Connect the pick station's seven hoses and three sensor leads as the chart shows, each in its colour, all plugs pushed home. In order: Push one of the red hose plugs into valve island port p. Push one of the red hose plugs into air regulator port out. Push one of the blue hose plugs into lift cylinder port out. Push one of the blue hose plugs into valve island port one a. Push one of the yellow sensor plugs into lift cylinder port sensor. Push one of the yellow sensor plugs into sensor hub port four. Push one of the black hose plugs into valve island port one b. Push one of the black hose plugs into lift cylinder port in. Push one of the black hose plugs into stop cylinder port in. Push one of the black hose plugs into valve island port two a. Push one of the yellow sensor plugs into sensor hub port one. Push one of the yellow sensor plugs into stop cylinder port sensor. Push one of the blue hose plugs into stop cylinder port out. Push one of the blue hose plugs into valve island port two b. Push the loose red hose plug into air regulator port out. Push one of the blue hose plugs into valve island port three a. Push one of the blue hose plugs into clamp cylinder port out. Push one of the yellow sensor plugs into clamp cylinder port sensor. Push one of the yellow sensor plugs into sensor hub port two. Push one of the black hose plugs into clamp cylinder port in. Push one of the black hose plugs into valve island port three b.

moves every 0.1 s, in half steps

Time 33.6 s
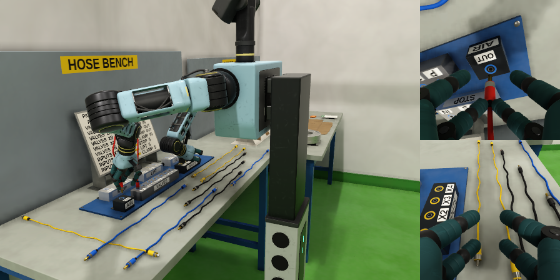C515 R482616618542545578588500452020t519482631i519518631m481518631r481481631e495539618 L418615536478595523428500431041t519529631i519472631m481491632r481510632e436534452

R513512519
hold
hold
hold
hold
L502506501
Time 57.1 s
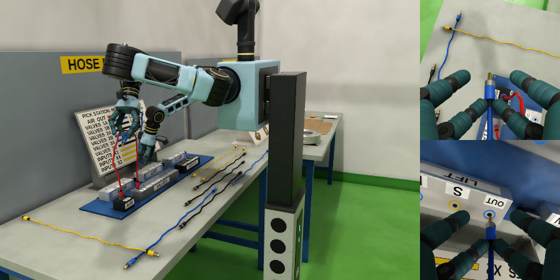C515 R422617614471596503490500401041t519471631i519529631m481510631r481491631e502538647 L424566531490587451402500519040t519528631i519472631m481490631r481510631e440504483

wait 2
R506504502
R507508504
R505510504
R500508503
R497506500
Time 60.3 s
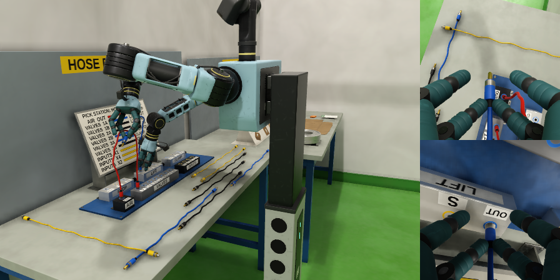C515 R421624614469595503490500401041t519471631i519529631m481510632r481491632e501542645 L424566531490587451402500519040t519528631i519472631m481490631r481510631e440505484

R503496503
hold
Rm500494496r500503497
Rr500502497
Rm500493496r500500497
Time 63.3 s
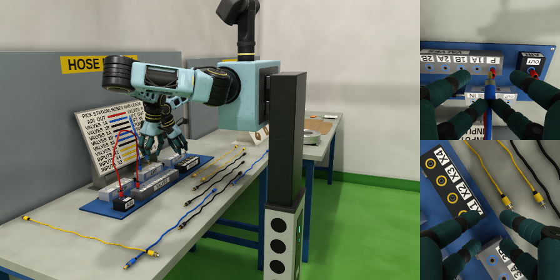C515 R465609627535590525556501417020t519482631i519518631m481518631r481482631e505530653 L440594559482598506462499407040t519528631i519472631m481490631r481510631e437513485

R576518539536458457500 L498558543506466515500
R572520541539458459500 L495558540505470512500
R571524543540458461500 L494560536504474511500
R568526543543458463500 L489560532502478510500
R561528542544462466500 L486558527502484510500
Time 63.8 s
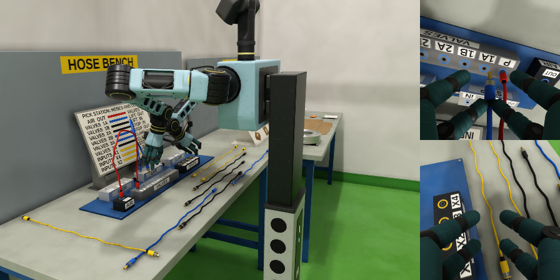C515 R481613636546566560579501439020t519482631i519518631m481518631r481482631e501533647 L438607568473596504484499401040t519528631i519472631m481490631r481510631e435520499

R551528539543468470500 L485554521502488507500
R539524532537474476500 L486546514502492507500
R528518523530480483500 L488536508
R517512514519488490500 L492524504
R509506508509494495500
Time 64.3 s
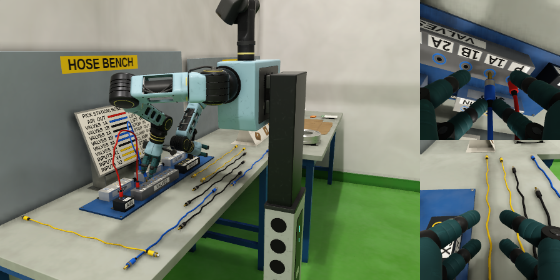C515 R489617644542540581589500454020t519482631i519518631m481518631r481482631e498540641 L434616571469595503490500400040t519528631i519472631m481490631r481510631e435526505

hold
hold
hold
hold
hold
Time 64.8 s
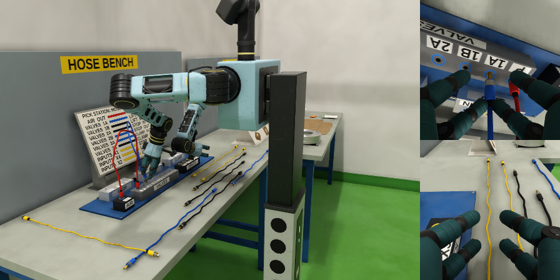C515 R489618644541539582589500455020t519482631i519518631m481518631r481482631e498541640 L434617571469595503490500400040t519528631i519472631m481490631r481510631e435527505

R501500498
hold
hold
R501498498
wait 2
L493506499e501500506
L484510500e501502506
Re495496496 L484512500e501502506
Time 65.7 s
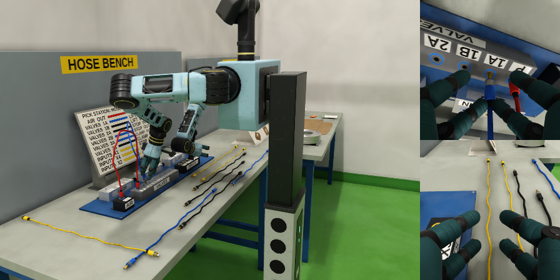C515 R489618644541539582589500455020t519482631i519518631m481518631r481482631e498541640 L433618571469595503490500400040t519528631i519472631m481490631r481510631e435526505

L490508500
L494506501
L496504499
L497504500
L497504500
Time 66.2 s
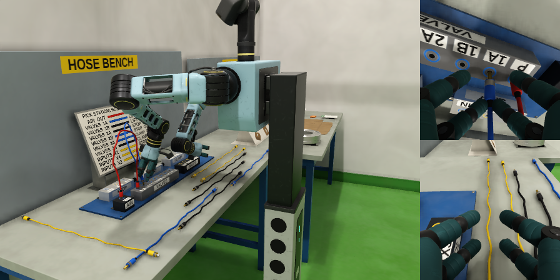C515 R489618644541539582589500455020t519482631i519518631m481518631r481482631e497540640 L431620571469595503490500400040t519528631i519472631m481490631r481510631e435527506

L500506500
L503506500
hold
hold
hold
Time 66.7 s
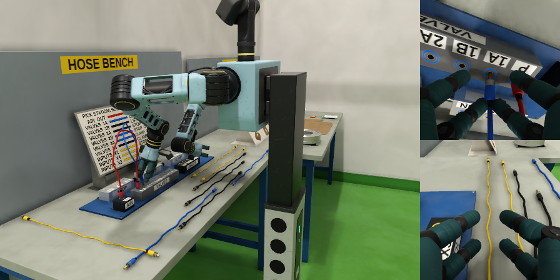C515 R489618644541539582589500455020t519482631i519518631m481518631r481482631e497540640 L431621571469595503490500400040t519528631i519472631m481490631r481510631e435528506

hold
hold
hold
hold
hold
L507500498
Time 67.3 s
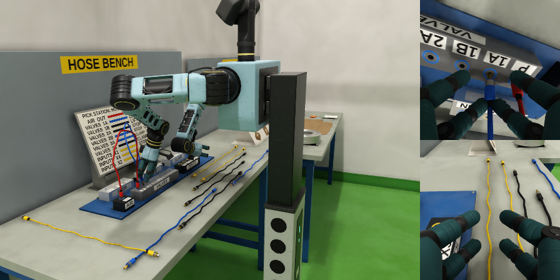C515 R489618644541539582589500455020t519482631i519518631m481518631r481482631e497540640 L431621571469595503490500400040t519528631i519472631m481490631r481510631e435528506

L514500499
L517502498
L518502500
L514506499
L508512499
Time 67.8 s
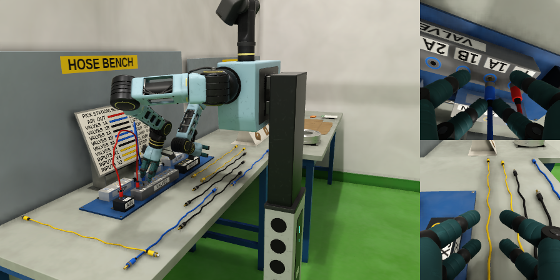C515 R489618644541539582589500455020t519482631i519518631m481518631r481482631e497540640 L433621571469595503490500400040t519528631i519472631m481490631r481510631e435528506

L504516498
L503518500
L501518498
L501518498
L501522498
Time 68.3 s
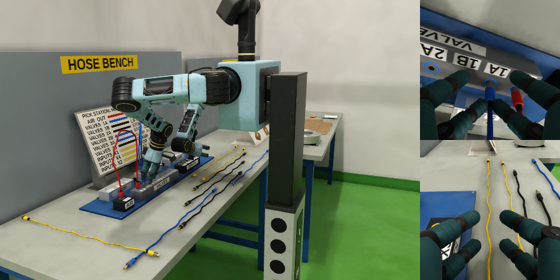C515 R489618644541539582589500455020t519482631i519518631m481518631r481482631e497540640 L434623571468595503490500400040t519528631i519472631m481491631r481510631e435529507

L501524498m500505498r500494498
L501528498m500508497r500491497
L501528498m500511496r500488496
Lm500514495r500487496
Lm500513496r500488497
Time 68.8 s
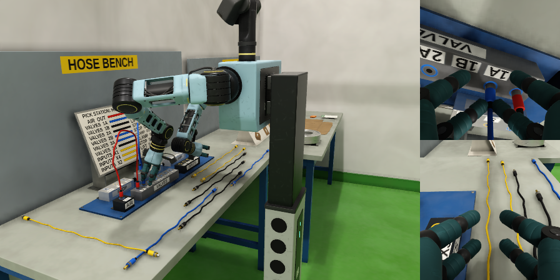C515 R489618644541539582589500455020t519482631i519518631m481518631r481482631e497540640 L433624571467594503490500400040t519528631i519472631m481491630r481510631e436531508

L503514497
L503504497
L503500497
L503496497
L504496498m500506497r500493497
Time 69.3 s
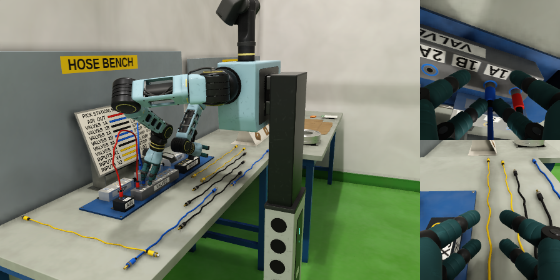C515 R489618644541539582589500455020t519482631i519518631m481518631r481482631e497540640 L433624571468595503490500400040t519528631i519472631m481490632r481510632e435530507

Lm500509496r500490495
Lm500511494r500488494
Lm500513493r500486493
Lm500515492r500484492
L503498500m500517491r500483491
Lt500494500i500506500m500501500r500499500
Lt500497499i500505499m500505498r500495498
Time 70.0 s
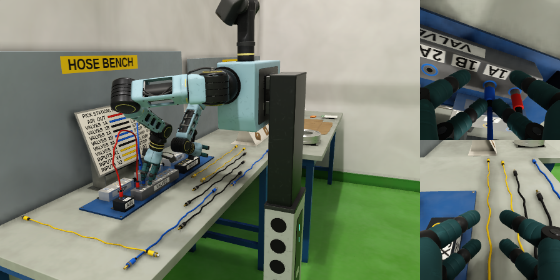C515 R489618644541539582589500455020t519482631i519518631m481518631r481482631e497540640 L433624571469595503490500400039t519527631i519472631m481490631r481510631e435530507

Lt500487496i500521494m500520490r500480490
Lt500478491i500534484m500535477r500465477
Lt500478491i500533483m500537475r500463474
Lt500503504i500493504m500492500r500508500
L506496499i500484509m500489500r500512500
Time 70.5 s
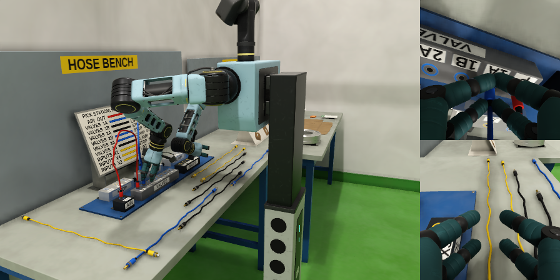C515 R489618644541539582589500455020t519482631i519518631m481518631r481482631e497540640 L433623571469595503490500400000t519510626i519498623m481491631r481509631e435530507

L514482496498504499500m500487499r500513499
R503502500 L525464489498508496500m500491500r500509500
R504504498 L541446479496522489500m500498500r500502500e496460473
R504504498499498502500 L551438469492534481500m500502501r500498501
R504504498 L551444459489548475500r500497500
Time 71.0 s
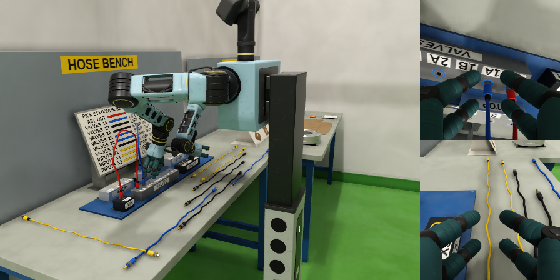C515 R489618644541539583590500455020t519482631i519518631m481518631r481482631e497540640 L439616568474597504479499402019t519518631i519483631m481480631r481520631e435524502

R506504499 L545456454486554470500m500502500r500498500
R506506499 L534470453484558469500
R506506499 L525480453483558468500
R504506501 L517488454479558469500
R504504501 L511494455476558470500
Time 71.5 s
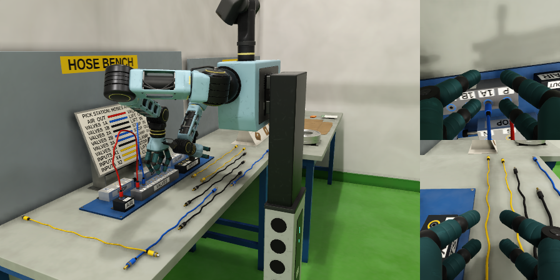C515 R490620644540539583590500456020t519482631i519518631m481518631r481482631e498541640 L447609558497600499441497419019t519518631i519483631m481482631r481518631e435519492

R503504503 L504498457473558473500
R503504503 L502502457472558474500
R502504501 L496506458469558477500e497502532
R503504500 L493508458467556478500
R502504501 L489510460464556481500
